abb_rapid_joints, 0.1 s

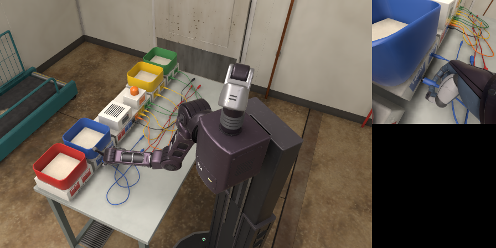R joints 4 13 35 78 -24 -75 125, 327 -512 26, 44 -25 -86, -79 -57 -24, 3, tips 16 27 90, 15 48 92, 5 38 52, -9 36 47, -18 35 43. Torso joints 839. Base. Camera 511 497 1262, -37 -61 -70, -87 49 4
MoveAbsJ [3.7,12.5,34.7,77.7,-23.7,-75.4,125.2], vmax, fine, tool0;
g_MoveTo 3.2;
Set_thumb [15.9,26.9,90.3];
Set_index [15.3,47.6,91.8];
Set_middle [5.2,37.8,52.0];
Set_ring [-8.7,36.5,47.0];
Set_little [-18.3,34.9,42.7];
Set_torso [839.3];
Set_base [0.0,0.0,0.0];

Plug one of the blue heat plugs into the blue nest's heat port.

MoveAbsJ [5.0,12.0,36.5,76.8,-24.9,-74.3,123.7], vmax, fine, tool0;
g_MoveTo 0.0;
Set_thumb [16.8,34.7,86.9];
Set_index [16.8,39.9,87.5];
Set_middle [5.2,37.9,52.0];
Set_ring [-9.0,35.9,46.7];
Set_little [-17.9,34.9,42.6];
Set_base [-0.1,-0.1,0.0];
